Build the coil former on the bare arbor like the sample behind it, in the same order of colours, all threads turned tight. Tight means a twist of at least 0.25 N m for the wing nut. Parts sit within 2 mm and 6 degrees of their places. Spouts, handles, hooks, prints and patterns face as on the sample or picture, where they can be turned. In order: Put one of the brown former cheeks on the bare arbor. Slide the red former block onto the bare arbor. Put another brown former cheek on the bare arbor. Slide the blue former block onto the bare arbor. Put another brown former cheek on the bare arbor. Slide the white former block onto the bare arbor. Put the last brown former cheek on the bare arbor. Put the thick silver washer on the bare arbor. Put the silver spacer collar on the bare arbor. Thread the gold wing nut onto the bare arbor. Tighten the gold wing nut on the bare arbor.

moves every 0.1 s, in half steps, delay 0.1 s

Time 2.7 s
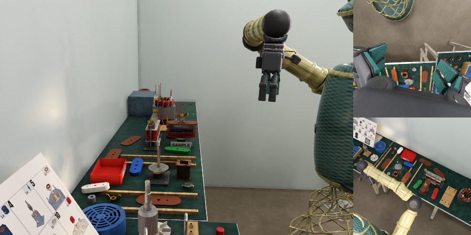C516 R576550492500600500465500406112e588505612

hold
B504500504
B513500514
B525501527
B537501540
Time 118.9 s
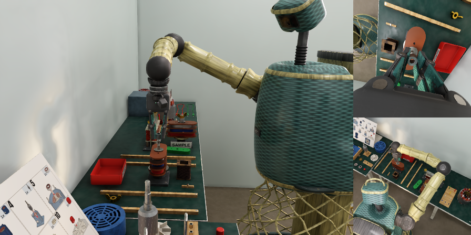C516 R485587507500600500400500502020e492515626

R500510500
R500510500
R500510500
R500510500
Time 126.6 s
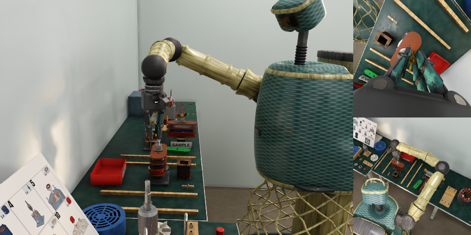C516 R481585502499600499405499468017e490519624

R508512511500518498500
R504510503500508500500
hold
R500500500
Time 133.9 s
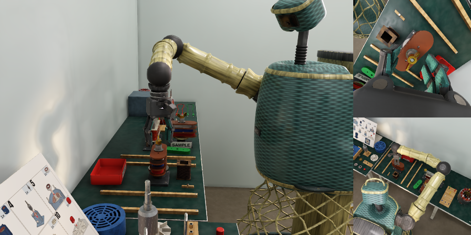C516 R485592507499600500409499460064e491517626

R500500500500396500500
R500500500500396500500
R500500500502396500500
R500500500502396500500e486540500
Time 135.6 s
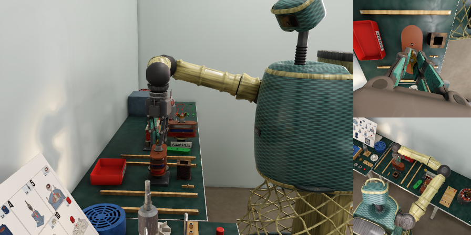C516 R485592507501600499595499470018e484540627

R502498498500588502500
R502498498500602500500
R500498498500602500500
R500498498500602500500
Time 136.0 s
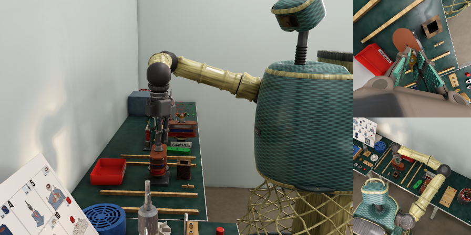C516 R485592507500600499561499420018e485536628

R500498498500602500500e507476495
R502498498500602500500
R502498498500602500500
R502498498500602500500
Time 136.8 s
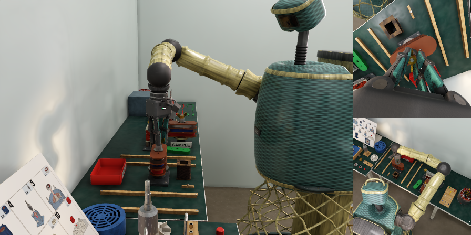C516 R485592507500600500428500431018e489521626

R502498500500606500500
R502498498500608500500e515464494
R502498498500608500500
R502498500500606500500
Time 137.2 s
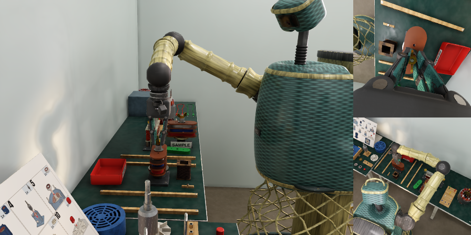C516 R485592507499600500400499504018e493513625

R502498500500606500500
R502498500500606500500
R504498499500606500500
R504498499498608500500
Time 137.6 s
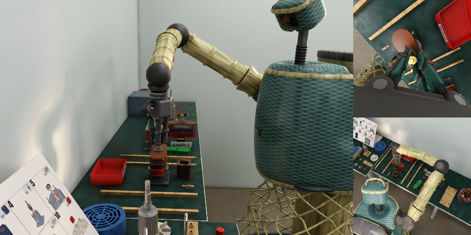C516 R485592507500600500442500581018e498503622

R504498499498608500500
R504496499500606500500
R504496499500606500500
R504496499500606500500
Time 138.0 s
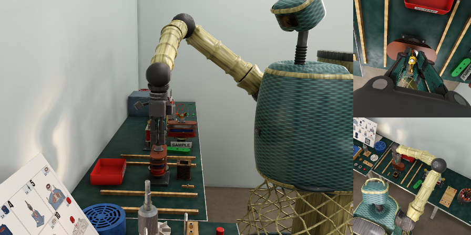C516 R485592507500600500509500600018e504492618

R504496499500608500500
R504496499500608500500
R504496499500606500500
R504496499500606500500
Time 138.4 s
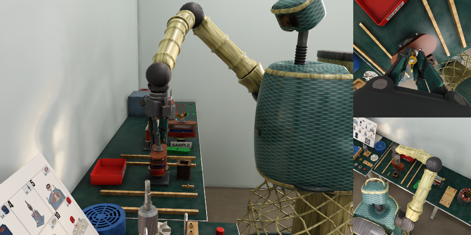C516 R485592507500600500585500553018e513481610

R502496498500606500500
R502494498500596500540
R504494499500574500540e560456448
R502494498500548500540e560460446
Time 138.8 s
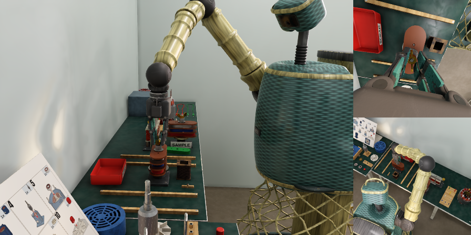C516 R485593507500600500599500489021e524471600

R500498498500520500523
hold
R498502502500500500500
hold
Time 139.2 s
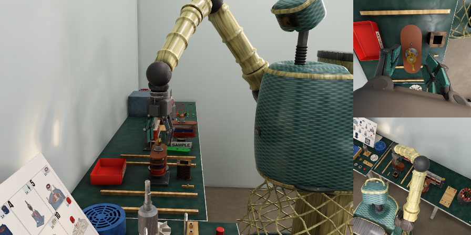C516 R485592506500600500595499468064e532466593

hold
hold
hold
hold
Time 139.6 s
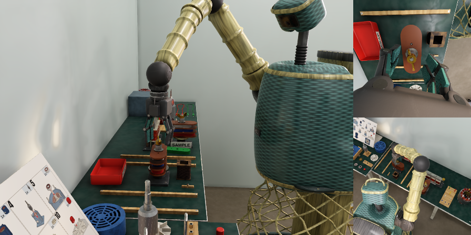C516 R485592506500600500595500467064e532465593

R502500500500454500500
R500500500500408500500
R497500504500392500500
R500500500500390500500
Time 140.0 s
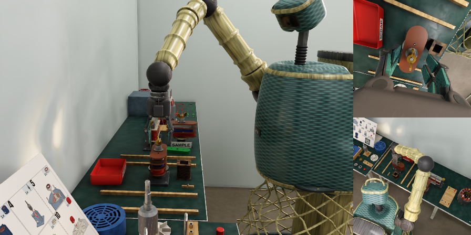C516 R485592507500600500599500511064e526469599

R502500498500390500500
R500502500500392500500
R498502500500390500500
R500500498500390500500
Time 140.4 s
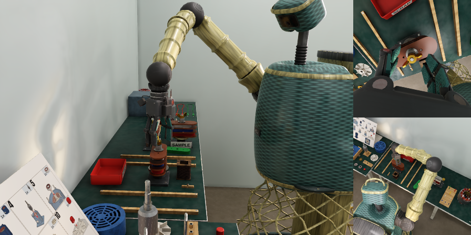C516 R485592507500600500558500581064e514481611

R500500498500392500500
R500500500500392500500
R500502500500390500500
R500502500500392500500
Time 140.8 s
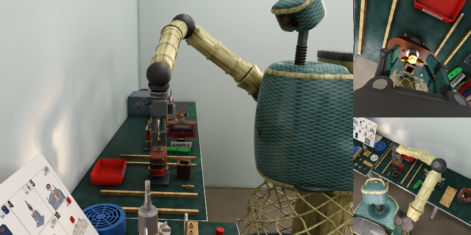C516 R485592506500600500489500599064e504493618

R500500500500392500500
R502500500500392500500
R502502500500392500500
R500502498500394500500
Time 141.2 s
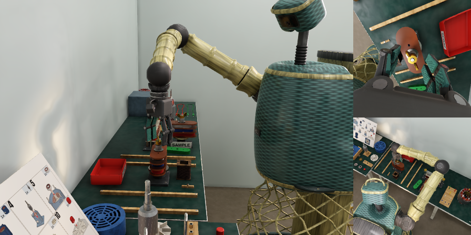C516 R485592507500600500414500550064e497504623

R500500498500396500500
R500500500502396500500
R500500500502396500500
R500500498500396500500
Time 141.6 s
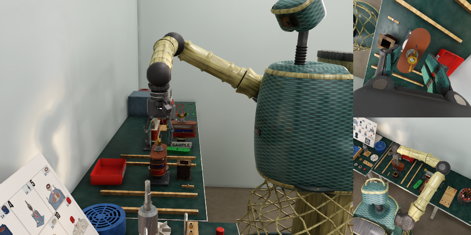C516 R485592507500600500401500483064e493514625

R500500500500396500500
R502502500500396500500
R500500500500396500500
R500500498500396500500
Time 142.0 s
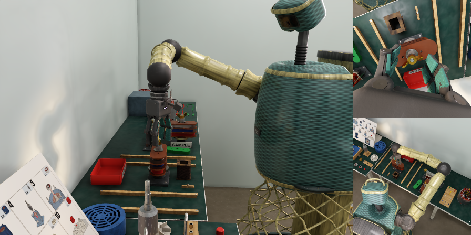C516 R485592507500600499451499413064e489522627

R500500500500396500500e486542502
R500500500500396500500
R500502500500396500500
R500500500502396502500
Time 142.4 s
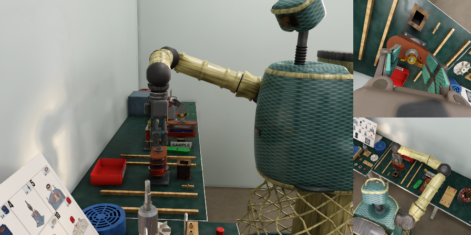C516 R485592507500600499528499404064e486530628

R502500498502396502460
R502500498500396500460
R500502500500408500460e492532501
R498502500500448500460
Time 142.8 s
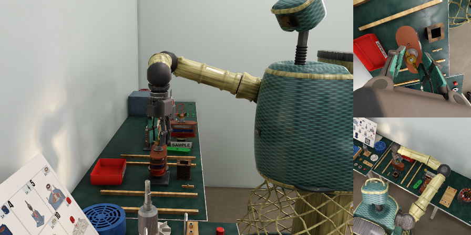C516 R485592507500600500588500452032e485536627

R500502498500484500478
hold
hold
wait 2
R500502498500544500500
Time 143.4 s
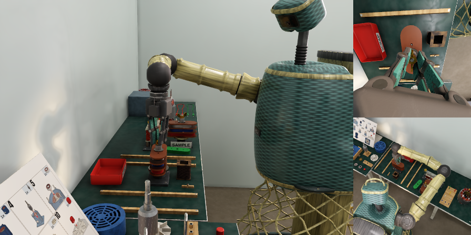C516 R485592507500600499594500465018e484538628

R500502498500590500500
R500502498500606500500
R500502498500606500500
R500502498500604500500e508472499
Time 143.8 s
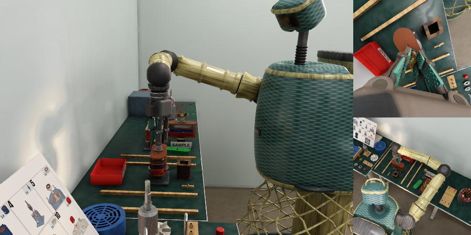C516 R485592507500600500564500423018e485534627

R500502498500604500500
R500502500500606500500
R500502500500606500500
R500502500498604500500
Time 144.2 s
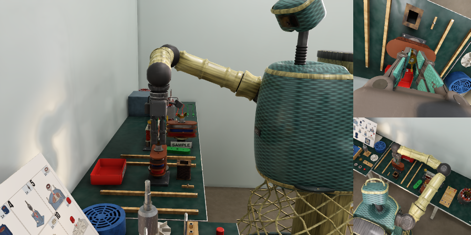C516 R485592507500600500490500401018e487527627

R500502500498604500500e510472497
R500500500500604500500
R500500500500606500500
R500500500500606500500
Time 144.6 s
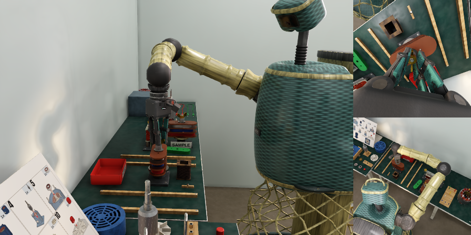C516 R485592507500600500422500438018e490519626

R500500500500604500500
R502500500500604500500
R502500500500604500500
R502500500500604500500
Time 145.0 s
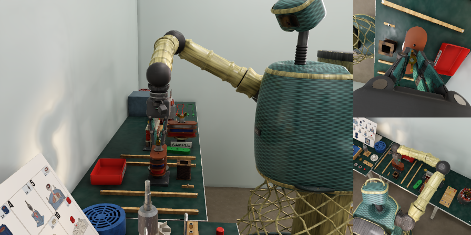C516 R485592507500600500401500512018e494510624

R502500500500608500500
R502500500500610500500
R502500500500610500500
R502500500500610500500
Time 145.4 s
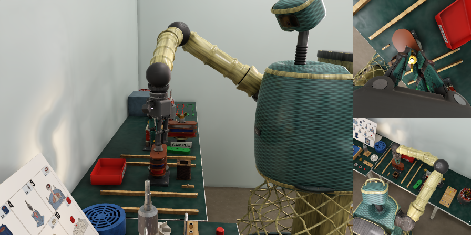C516 R485592507500600500433500574018e500500621

R502500500500608500500
R502500500500610500500
R502500500500610500500
R502498498500610500500
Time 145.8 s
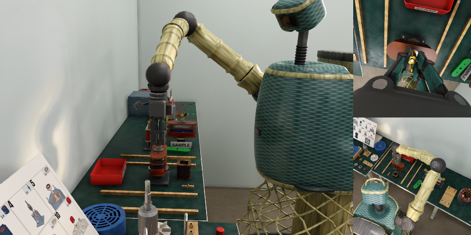C516 R485592507500600500520500598018e507489616

R502498498500610500500
R500498498500608500500
R500498498500608500500
R500498498500602500540
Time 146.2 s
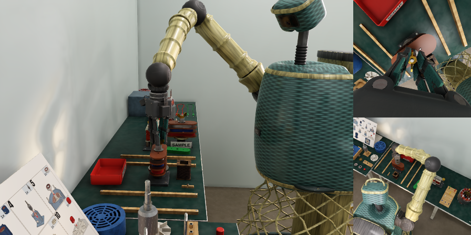C516 R485593507500600499586500551018e517477607

R500498498500582500540
R500496500500558500540
R500496502500528500523
hold
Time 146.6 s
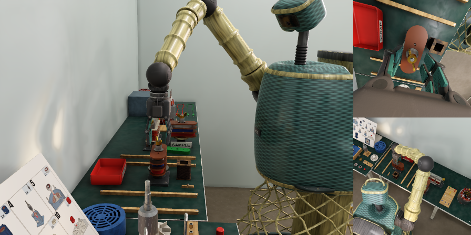C516 R485592506500600499600500491061e527469599

R500500500500500500500
hold
hold
hold
R500502500502454500500
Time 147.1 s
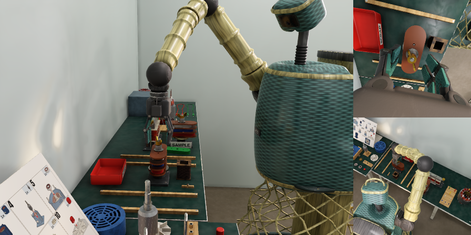C516 R485592507500600499599500488064e527468598

R500502500502408500500
R498502500500394500500
R500500500500394500500
R502500498500392500500
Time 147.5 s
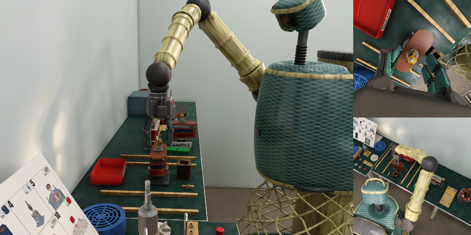C516 R485592507500600500595500531064e519475606

R500500498500392500500
R498502500500392500500
R500502500500392500500
R502500500500392500500
